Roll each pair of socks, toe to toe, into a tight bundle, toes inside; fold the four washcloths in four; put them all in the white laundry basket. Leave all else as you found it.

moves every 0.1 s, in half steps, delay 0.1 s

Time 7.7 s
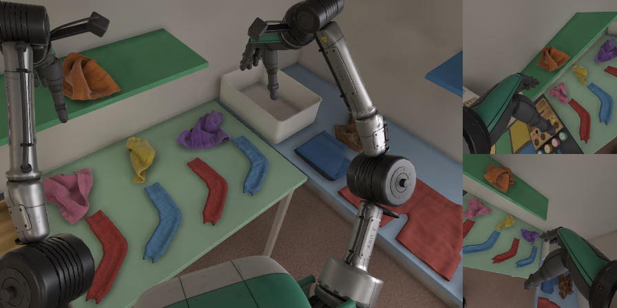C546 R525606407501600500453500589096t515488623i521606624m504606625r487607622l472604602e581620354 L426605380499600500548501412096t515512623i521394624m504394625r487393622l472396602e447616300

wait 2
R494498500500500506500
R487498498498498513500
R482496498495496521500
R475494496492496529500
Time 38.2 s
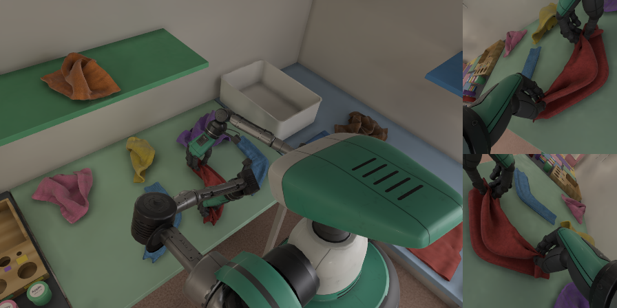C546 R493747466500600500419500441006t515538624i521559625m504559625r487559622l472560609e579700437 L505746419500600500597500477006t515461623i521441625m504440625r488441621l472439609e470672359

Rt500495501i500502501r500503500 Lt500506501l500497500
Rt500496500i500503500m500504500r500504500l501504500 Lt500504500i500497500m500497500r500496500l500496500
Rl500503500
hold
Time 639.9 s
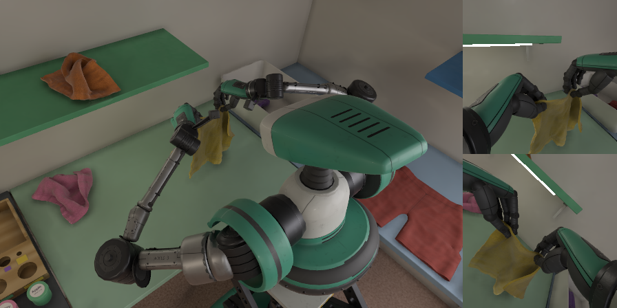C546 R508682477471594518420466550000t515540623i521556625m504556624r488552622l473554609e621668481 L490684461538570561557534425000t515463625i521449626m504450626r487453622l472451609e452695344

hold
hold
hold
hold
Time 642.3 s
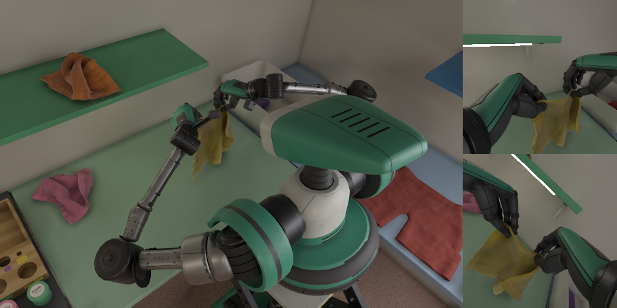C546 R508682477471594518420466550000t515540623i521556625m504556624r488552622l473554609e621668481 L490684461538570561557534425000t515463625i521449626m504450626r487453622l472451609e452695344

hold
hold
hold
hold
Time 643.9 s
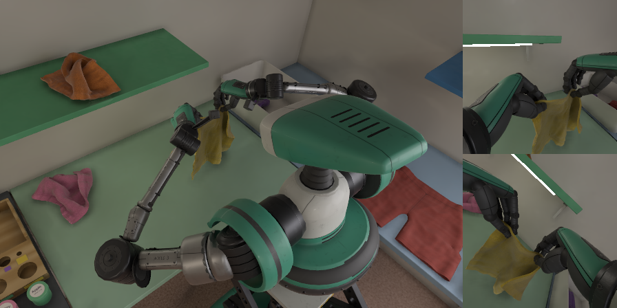C546 R508682477471594518420466550000t515540623i521556625m504556624r488552622l473554609e621668481 L490684461538570561557534425000t515463625i521449626m504450626r487453622l472451609e452695344

hold
R501502499494504505500 L501496501500500503500
R503506500488508511500 L501492501498500504500
R504508502485508514500e521502494 L503490503498500504500
R506506503485508514500 L503490503498500504500
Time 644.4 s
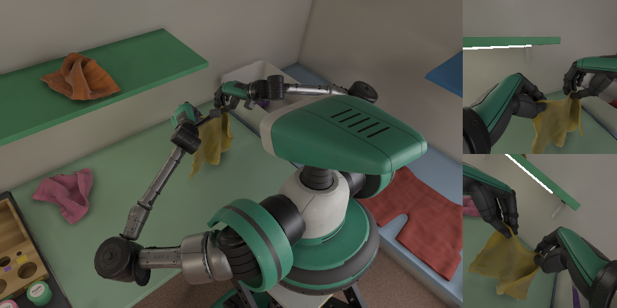C546 R508683477467593514424465554000t515540623i521556625m504556624r488552622l473554609e622668481 L490683462536571560556535425000t515463625i521449626m504450626r487453622l472451609e452695345

R506506503484508512500 L503490503497498506500
R503508500484508512500 L501490501497498506500
R503508500484508515500 L500490503498500504500
R503506500484508515500 L501492504498500504500
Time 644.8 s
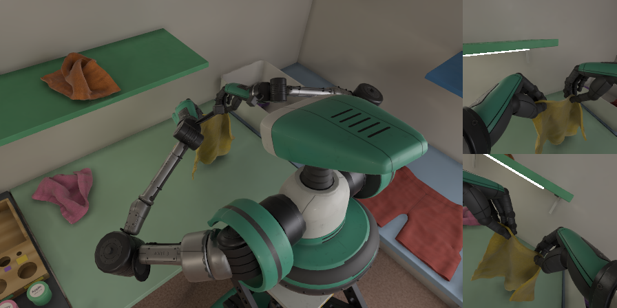C546 R508685477458591505431465563000t515541623i521556625m504556624r488552622l473554609e626669480 L490681462533573559556536425000t515463625i521449626m504450626r487453622l472451609e452693347

R503508500485508514500 L503490503497500506500
R500508497484508512500 L503490503496498507500
R500510497484510512500 L501490501497498506500
R499510496485510514500 L503490503498500507500
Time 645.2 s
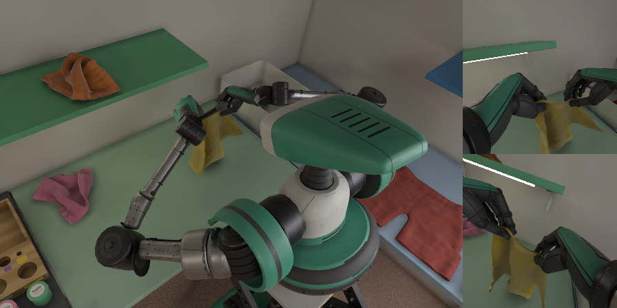C546 R508686476449586497438466571000t515541623i521556625m504556624r488552622l473554609e630671478 L490679463530576558555536424000t515463625i521449626m504450626r487453622l472451609e452692350

R499510496485508514500 L503490503498500507500
R499510496485508514500 L503490503497498508500
R499510496485508514500 L501490501496498507500
R499510496484508512500 L503490503497500506500
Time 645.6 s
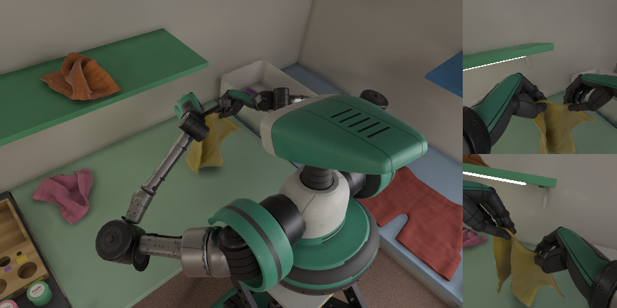C546 R508689475441580491446469578000t515541623i521556625m504556624r488552622l473554609e632673477 L490677464525579556553537424000t515463625i521449626m504450626r487453622l472451609e452690353

R497508494484508512500 L503492503498500507500
R495506494485508514500 L501492501497498508500
R493506493485508514500 L501490501497498508500
R495508491485508514500 L503488503496500507500
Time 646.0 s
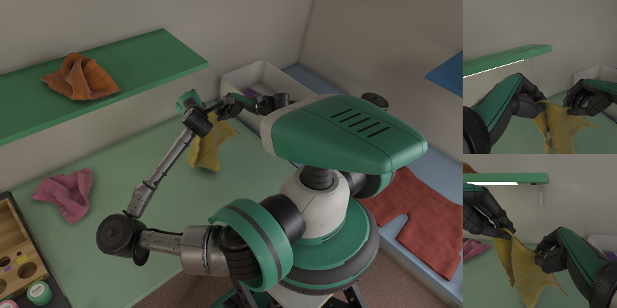C546 R506690474433572486454473585000t515541623i521556625m504556624r488552622l473554609e633676476 L491676464521581555552538424000t515463625i521449626m504450626r487453622l472451609e452688356

R495508491484510512500 L503488503496500507500
R493506493484510512500 L503490503497498508500
R493506493485508514500 L503490503497498508500
R493506493484508515500 L503490503497498508500
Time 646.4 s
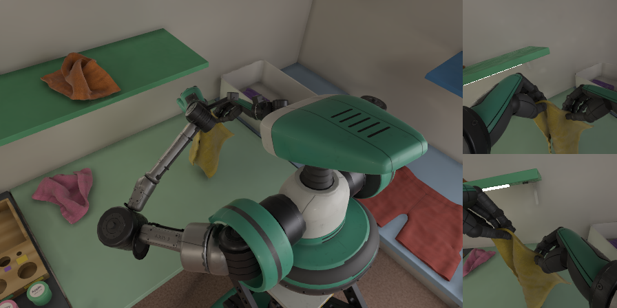C546 R505691472425564483462480590000t514541623i521556625m504556624r488552622l473554609e633678476 L491674465516584553550539423000t515463625i521449626m504450626r487453622l472451609e452685359

R493504493484508515500 L503490503497500508500
R493502493485508514500e494506500 L501490501495500510500
R493502493484508512500 L503490503495498510500
R493500493484508512500 L503490503497498508500
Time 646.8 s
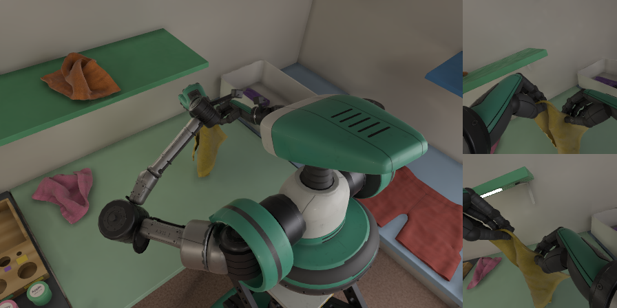C546 R503692470418553480469487594000t514541623i521556625m504556624r488552622l473554609e632681476 L491672465510586550548540422000t515463625i521449626m504450626r487453622l472451609e452682362

R493502493485508514500 L503490503497498508500
R493500493485508514500 L501490501497498508500
R493500493484510512500 L503490503497500508500
R493500493485508511500 L503490503496500507500
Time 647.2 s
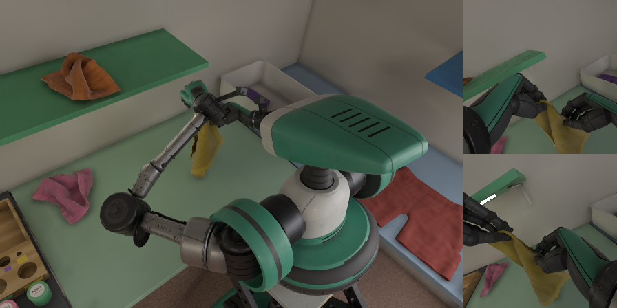C546 R501692469412543480476496597000t514541622i521556625m504556624r488552622l473554609e631684476 L491670466504588548547541422000t515463625i521449626m504450626r487453622l472451609e453679366

R495500494491504508500 L501492501497500506500
hold
hold
hold
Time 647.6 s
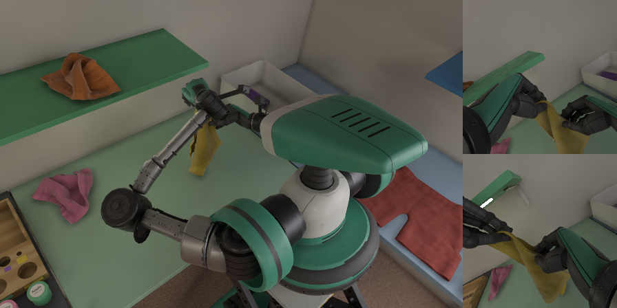C546 R500691468409537480479500598000t514541622i521556625m504556624r488552622l473554609e630686476 L491669466501589546546541421000t515463625i521449626m504450626r487453622l472451609e453678367

hold
hold
hold
hold
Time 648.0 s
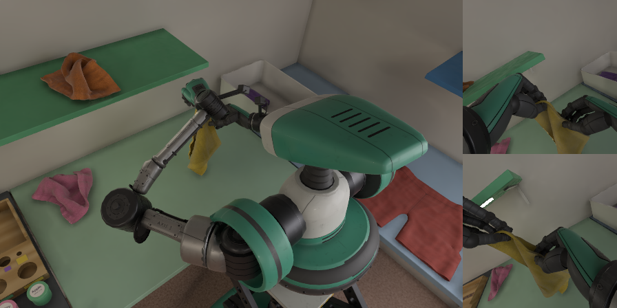C546 R500691468409538480478500598000t514541622i521556625m504556624r488552622l473554609e630686476 L491669466501589546546541421000t515463625i521449626m504450626r487453622l472451609e453678367

hold
hold
hold
hold
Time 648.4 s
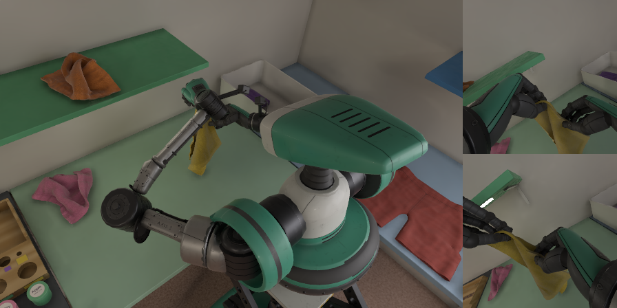C546 R500691468410538480478500598000t514541622i521556625m504556624r488552622l473554609e630686476 L491669466501589546546541421000t515463625i521449626m504450626r487453622l472451609e453678367

hold
hold
hold
hold
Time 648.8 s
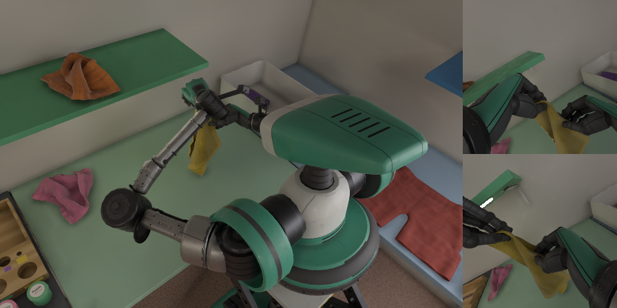C546 R500691468410538480478500598000t514541622i521556625m504556624r488552622l473554609e630686476 L491669466501589546546541421000t515463625i521449626m504450626r487453622l472451609e453678367

hold
hold
hold
hold
hold
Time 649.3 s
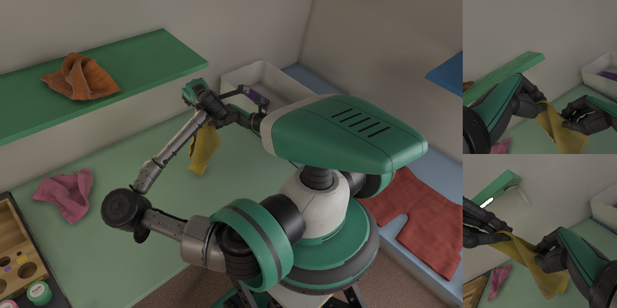C546 R500691468410538480478500598000t514541622i521556625m504556624r488552622l473554609e630686476 L491669466501589546546541421000t515463625i521449626m504450626r487453622l472451609e453678367

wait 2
R499502501t502510497i499493498l500501500
Rt502502499i500498499m500501500r500504500l499504500
R497502500t501495501i500502500m500504501r500508500l500505500
R497502500t501493502i500503500l500506500
R497502500t500489502i500508501m500506501r500508500l500507500
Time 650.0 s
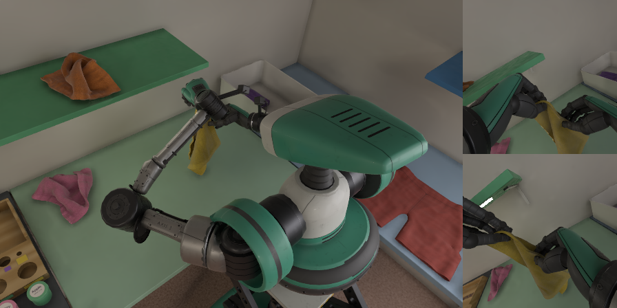C546 R500692468410538480478500598002t515540623i521557625m504558625r488556622l472557609e629687476 L491669466501589546546541421000t515463625i521449626m504450626r487453622l472451609e453678367

R497500500t500494501i500504500m500503500r500504500
R494502500t500495500i500504500m500504500r500504500l500506500
R494504500t500499500i500501500m500501500l500503500
R494506500t500497500i500503500m500503500r500503500l500504500
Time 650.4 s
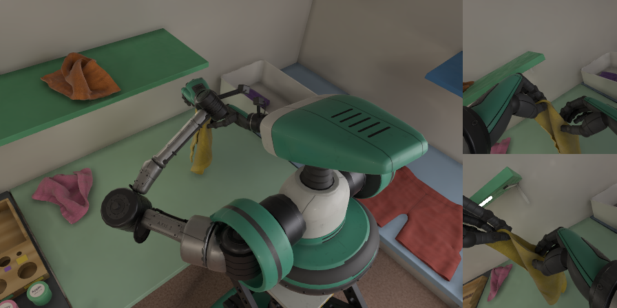C546 R499692468410538480478500598016t515531624i521563625m504563625r488563622l472564609e628687476 L491669466501589546546541421000t515463625i521449626m504450626r487453622l472451609e453678367

R494506500
R493506498i500502500m500503500r500502500
R494506497l500501500
R497504500t500499500i500501500
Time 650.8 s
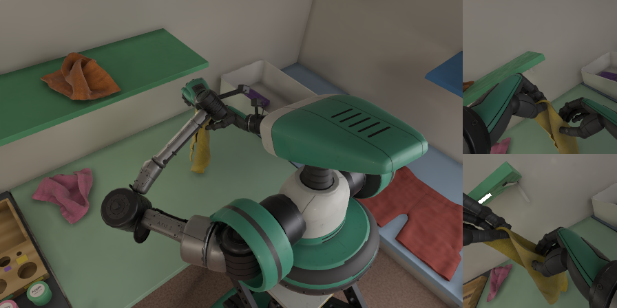C546 R498694468410538480478500598022t515528624i521565625m504566625r488566622l472568609e627689476 L491669466501589546546541421000t515463625i521449626m504450626r487453622l472451609e453678367

hold
hold
hold
hold
